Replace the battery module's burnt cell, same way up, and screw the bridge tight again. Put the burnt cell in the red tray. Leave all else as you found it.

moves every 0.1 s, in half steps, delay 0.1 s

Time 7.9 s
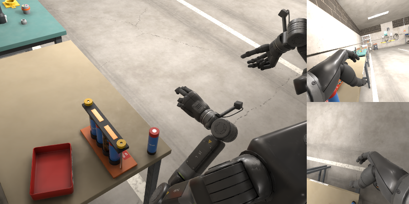C544 R609646475423561519563566541069t515505625i524589626m506589625r490540566l479539560e688649454 L550675441480564574568563463070t515495625i524411626m506411625r490460566l479461560e534712356

B511479508
B508484506
B506489504
B503495502
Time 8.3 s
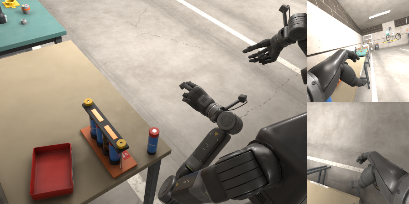C544 R612646482423562517562566542069t515505625i524589626m506589625r490540566l479539560e691649462 L554675447479564574569563465070t515495625i524411626m506411625r490460566l479461560e539712361

hold
hold
hold
hold
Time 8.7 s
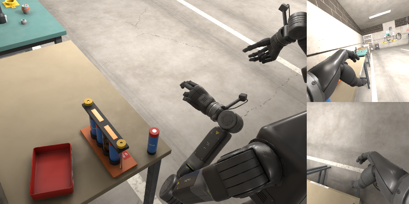C544 R612646482423562517562566542069t515505625i524589626m506589625r490540566l479539560e691649463 L553675447479564574569563465070t515495625i524411626m506411625r490460566l479461560e539712361

hold
B501499502
B503496506
B505493512
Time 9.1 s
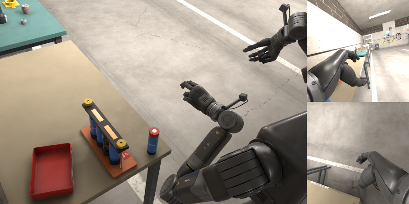C544 R612646483423561516562566543069t515505625i524589626m506589625r490540566l479539560e691650464 L554674447478564574569563465070t515495625i524411626m506411625r490460566l479461560e540712362

B508490518
B510486524
B513482530
B516479536
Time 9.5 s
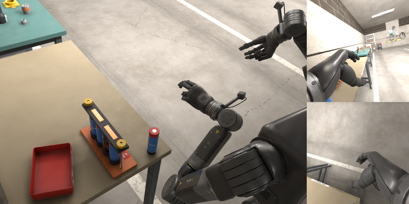C544 R607646487422562512559566546069t515505625i524589626m506589625r490540566l479539560e687650475 L551674449474564572571563470070t515495625i524411626m506411625r490460566l479461560e543712362

B519476542
R498500502 B520474546
B523471551
B525469556
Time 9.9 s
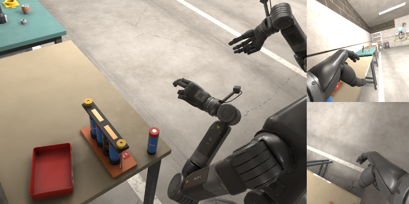C544 R595646497421561501552566554069t515505625i524589626m506589625r490540566l479539560e675650497 L545674451464564568575563480070t515495625i524411626m506411625r490460566l479461560e548712365

B527467560
B529464565
B531462568
B533459572
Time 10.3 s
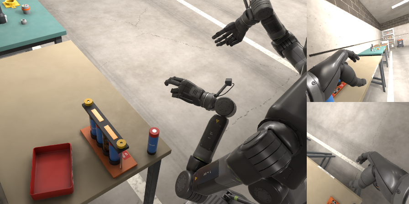C544 R577646508422561486541566563069t515505625i524589626m506589625r490540566l479539560e654650524 L536674453452564560577563494070t515495625i524411626m506411625r490460566l479461560e556712369

B534458574
B536457578
B537456580
B537456581
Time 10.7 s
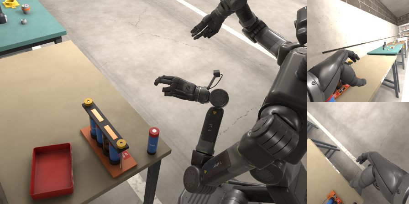C544 R552646517427561469526566570069t515505625i524589626m506589625r490540566l479539560e623650550 L525674455439564547576563512070t515495625i524411626m506411625r490460566l479461560e563712377

B538454583
B539454583
B540453585
B539454584
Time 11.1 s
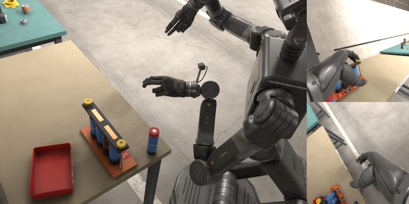C544 R523646519438561451507566575069t515505625i524589626m506589625r490540566l479539560e583649569 L512674452429564530571563531070t515495625i524411626m506411625r490460566l479461560e569712387

L498500496 B539454584
B539454584
B537455581
B537455580
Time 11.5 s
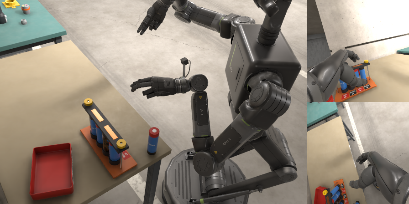C544 R493646514452561437488566574069t515505625i524589626m506589625r490540566l479539560e539649578 L501674446424564512561563548070t515495625i524411626m506411625r490460566l479461560e573712398

B536457577
B534459575
B533460573
B531461569
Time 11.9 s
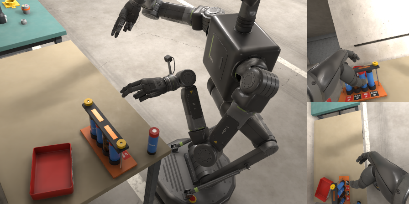C544 R469646503469561428471566569069t515505625i524589626m506589625r490540566l479539560e498649575 L492675438424564493548563561070t515495625i524411626m506411625r490460566l479461560e573712408

B529464564
B528466561
B526468558
B524470553
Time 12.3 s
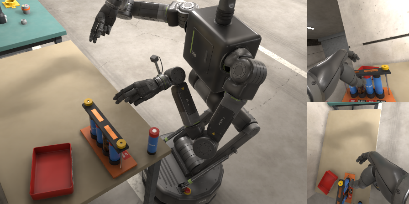C544 R451646489483561423458566562069t515505625i524589626m506589625r490540566l479539560e467649567 L486674431426564478535563569070t515495625i524411626m506411625r490460566l479461560e572712417

B522473548
B519476543
B516479537
B513482531
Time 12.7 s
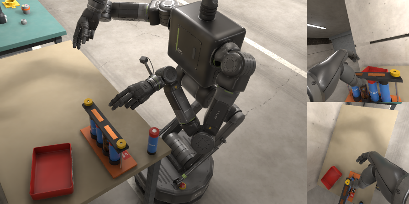C544 R439646477495562421449566555069t515505625i524589626m506589625r490540566l479539560e446649557 L482675424430564468525563573070t515495625i524411626m506411625r490460566l479461560e570712422

B511485526
B508488520
B506492514
B503496508
